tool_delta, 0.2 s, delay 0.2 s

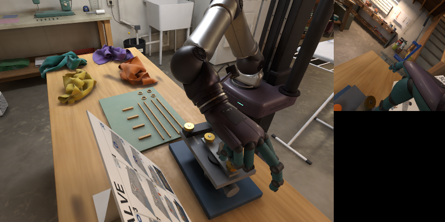R 164 329 256, 19 95 -24, 58 -31 -75, 96, tips 15 -12 123, 24 105 124, 6 106 125, -10 40 66, -22 39 60. Base. Camera 492, 1 59 80, 100 -1 0

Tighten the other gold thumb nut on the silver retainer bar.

R504493495506497514471t500517502i499476501m500478500r500500500l500500500 B500500500
